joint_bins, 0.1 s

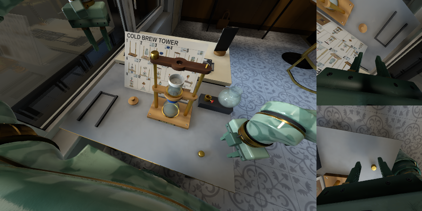R joints 115 45 -116 136 -123 88 -51, 370 -177 99, 0 -3 -100, -90 -44 2, 50. L joints 126 68 -92 103 149 -132 -67, 488 381 296, 3 1 -100, -48 88 -1, 38. Torso joints 210. Base. Head 22 57. Camera 190 27 510, 51 21 -84, 38 -92 0

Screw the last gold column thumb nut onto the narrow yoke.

123 118 128 130 124 127 133 115 127 132 127 125 128 127 129 89 128 128 128 128 128 128
